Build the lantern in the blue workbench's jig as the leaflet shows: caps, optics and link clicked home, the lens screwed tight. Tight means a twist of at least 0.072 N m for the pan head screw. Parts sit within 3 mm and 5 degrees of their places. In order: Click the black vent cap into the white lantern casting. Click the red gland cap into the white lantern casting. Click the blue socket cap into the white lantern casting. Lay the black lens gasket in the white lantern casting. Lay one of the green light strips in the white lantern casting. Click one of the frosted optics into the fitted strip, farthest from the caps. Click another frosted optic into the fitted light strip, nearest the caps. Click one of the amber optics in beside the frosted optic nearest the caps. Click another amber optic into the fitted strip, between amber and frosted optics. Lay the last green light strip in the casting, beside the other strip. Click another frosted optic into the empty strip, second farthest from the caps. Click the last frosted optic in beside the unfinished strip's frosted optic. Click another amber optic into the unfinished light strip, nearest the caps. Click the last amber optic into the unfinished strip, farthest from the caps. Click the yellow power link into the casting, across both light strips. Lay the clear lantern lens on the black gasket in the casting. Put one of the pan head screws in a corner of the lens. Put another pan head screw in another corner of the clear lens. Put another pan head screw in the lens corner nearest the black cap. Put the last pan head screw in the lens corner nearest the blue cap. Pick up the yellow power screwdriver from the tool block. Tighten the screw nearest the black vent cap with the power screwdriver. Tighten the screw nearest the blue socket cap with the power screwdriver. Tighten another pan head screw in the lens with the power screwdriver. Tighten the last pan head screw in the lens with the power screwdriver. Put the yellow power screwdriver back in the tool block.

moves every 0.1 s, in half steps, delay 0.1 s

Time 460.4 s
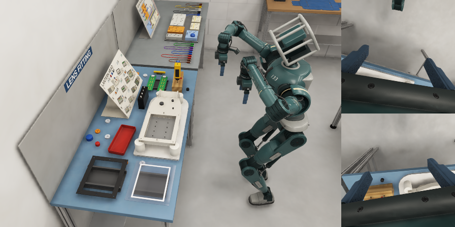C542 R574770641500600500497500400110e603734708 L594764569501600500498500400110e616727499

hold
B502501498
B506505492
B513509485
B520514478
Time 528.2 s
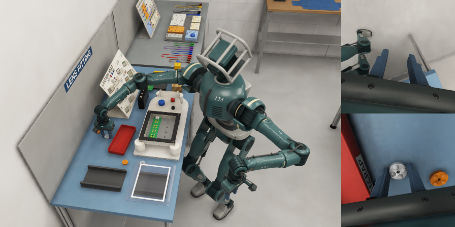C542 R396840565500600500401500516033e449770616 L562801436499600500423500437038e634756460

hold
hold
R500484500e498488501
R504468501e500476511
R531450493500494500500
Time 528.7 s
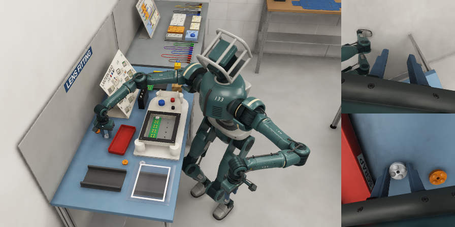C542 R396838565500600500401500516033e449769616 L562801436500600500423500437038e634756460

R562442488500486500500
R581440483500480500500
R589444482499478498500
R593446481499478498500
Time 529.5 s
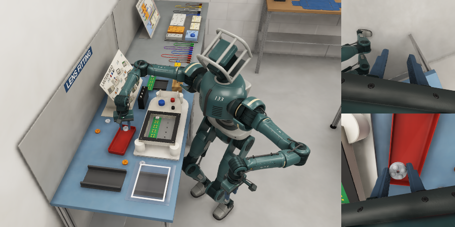C542 R431814558499600500401499487033e451757631 L563801436500600500423500437038e634756460

R601464480502476499500e501478491
R605474479502476499500e500476483
R605486479501476497500
R593512481499478498500
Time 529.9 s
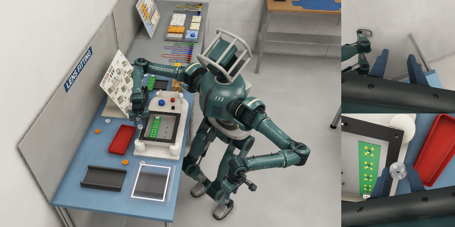C542 R454808554499600500405499469033e451753630 L563801436500600500423500437038e634756460

R573538484499482498500
R545550490499488498500
R518546496
R504528499
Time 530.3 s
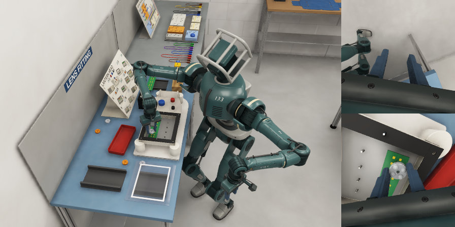C542 R468816552500600500409500458033e450755625 L562801436499600500423500437038e634756460

hold
hold
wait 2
R503504497500498500500
R506508493500496500500
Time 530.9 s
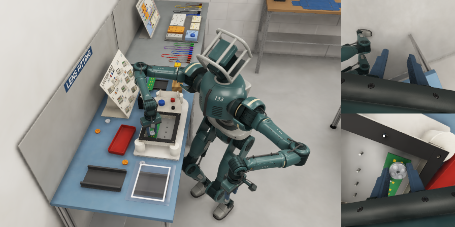C542 R468818552500600500409500458033e450756624 L562801436499600500423500437038e634756460

hold
hold
R500504500
R500508500
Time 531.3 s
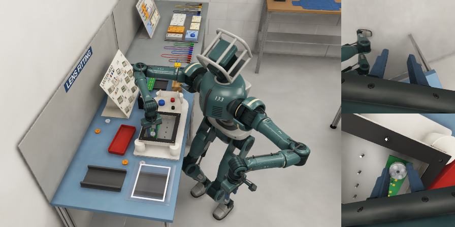C542 R468819551500600500410500457033e450757623 L562801436499600500423500437038e634756460

R500512500
R500514500
R500516500
R500514500
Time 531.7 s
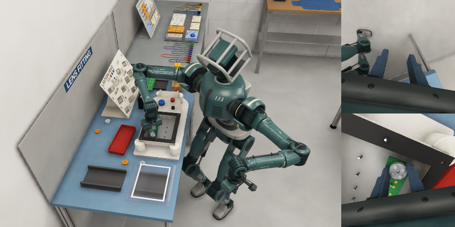C542 R468821551500600500410500457033e450758623 L563801436499600500423500437038e634756460

R500514500
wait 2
R500508500
R500502500
R500500500
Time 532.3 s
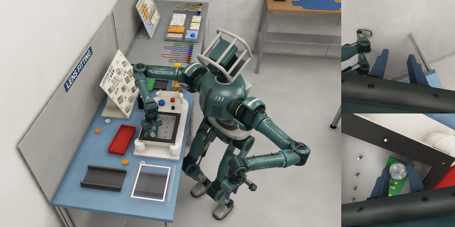C542 R468821551500600500410500457033e450758623 L563801436499600500423500437038e634756460

R500498500
hold
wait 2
R500502500500500500514
R500502500500500500508
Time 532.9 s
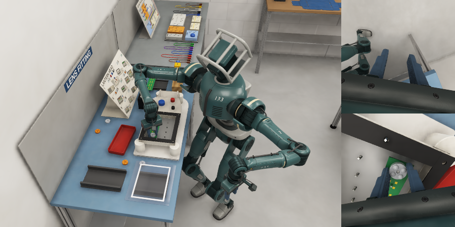C542 R468821551500600500410500457033e450758623 L562801436499600500423500437038e634756460

hold
hold
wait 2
R500486500
R494468502500502500504
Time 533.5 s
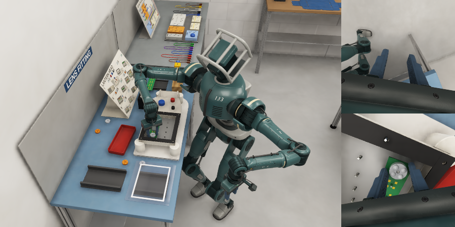C542 R469821551500600500410500457041e450758623 L562801436499600500423500437038e634756460

R472454517503506501500
R446450533505510502500
R425462546508516504500e508484544
R414482555510520503500e509488542
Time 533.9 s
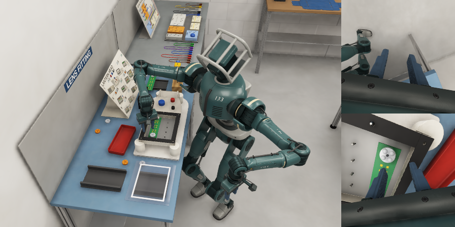C542 R460811556499600503407500462045e450755628 L563801436499600500423500437038e634756460

R406494558510520505500
R406500558510520505500
R409506559511522502500
R407512560511522502500
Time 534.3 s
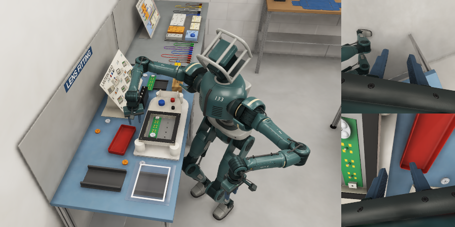C542 R440810568498599510403500477045e452754636 L563801436499600500423500437038e634756460

R409514559511520502500
R409516559511520502500
R408520557511520502500
R410522556511520502500e497500486
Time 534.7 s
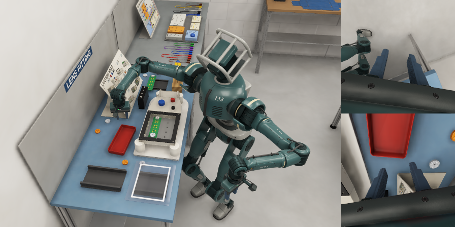C542 R419813581499598519400501493045e452756639 L563801436499600500423500437038e634756460

R412524556511520502500
R411528554511520502500
R417538552509520501500
R427542546509516501500
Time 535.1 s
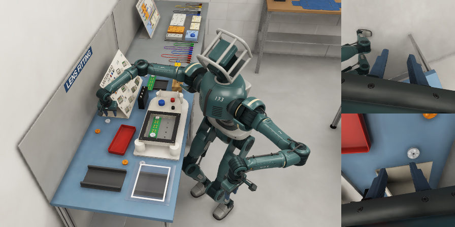C542 R399819594503596527400501509045e451758633 L563801436499600500423500437038e634756460

R453544528505508502500
R478542510501502502500
R494526502
R499510498
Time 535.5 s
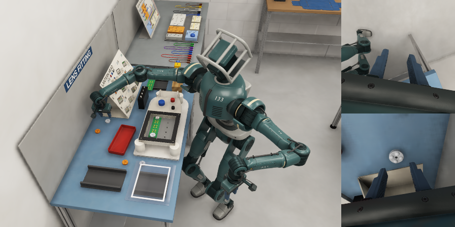C542 R391828600505596529401500516045e449763625 L562801436499600500423500437038e634756460

R499502498
hold
hold
R500512506508500499500
R500526513512500498500
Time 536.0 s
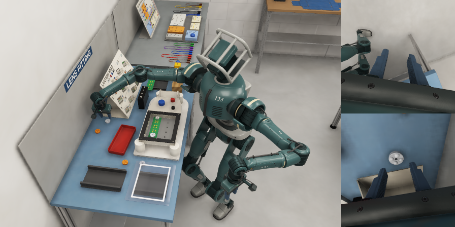C542 R391829599504596529401500515045e449764625 L562801436499600500423500437038e634756460

R501534508508500499500
R499534504
R501532502502500499500
R500528500
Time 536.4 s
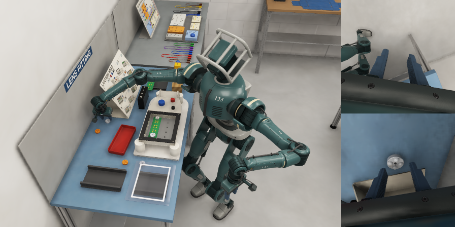C542 R391835601505594535401500515045e449767622 L562801436499600500423500437038e634756460

R499516498
hold
hold
R500500500500500500460
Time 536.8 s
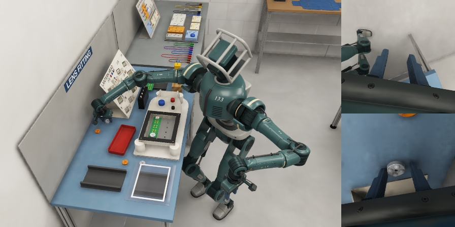C542 R391839601505593535401500515045e449769620 L562801436499600500423500437038e634756460

R500500500500500500460
R500500500500500500460
R500500500500500500467
hold
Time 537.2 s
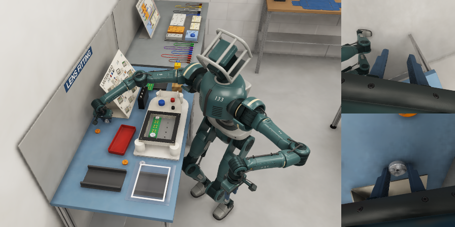C542 R391839601505593535401500515033e449769620 L562801436499600500423500437038e634756460

hold
R500474500
R500446500
R500422500
R503406501
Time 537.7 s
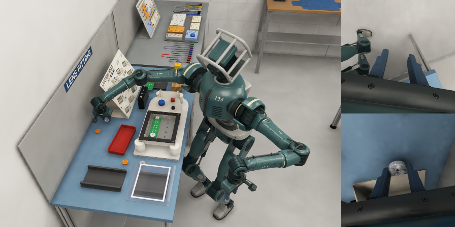C542 R391833601505593535401500515033e449766622 L562801436499600500423500437038e634756460

R506400498
R515402495500502500500
R543420489500506500500
R570440483500512500500
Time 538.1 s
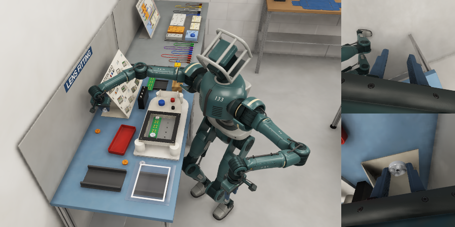C542 R392812601505594535401500516033e450757626 L562801436499600500423500437038e634756460

R586454479499514498500e513474548
R593466475499514498500e512474538
R597476473501514497500e514470531
R601484474501514497500e514470527
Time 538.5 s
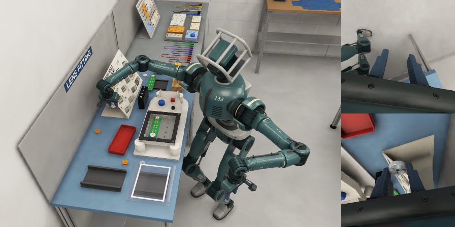C542 R410801596508594534403499524033e453751636 L562801436499600500423500437038e634756460

R601490474499514498500e511484524
R603494473499514498500e507496519
R601498474499514498500e504498511
R602504471499514498500e503498508
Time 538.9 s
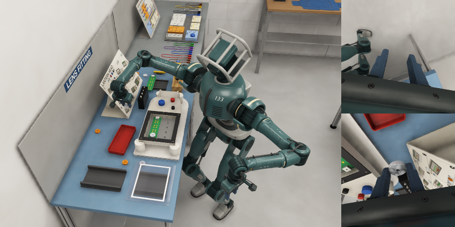C542 R432798591511594534406499534033e455747642 L563801436500600500423500437038e634756460

R602510471499514498500e501494497
R601516474499514498500
R597526473501516496500
R595538474499514496500
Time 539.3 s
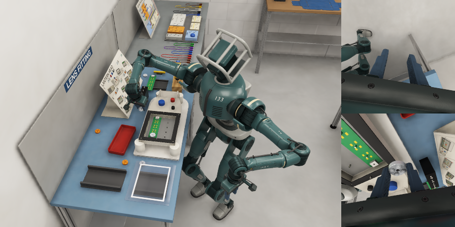C542 R454799585514594532410498543033e455746642 L563801436500600500423500437038e634756460

R577556478499512498500
R558566483499510498500
R533562490499506498500
R511546496
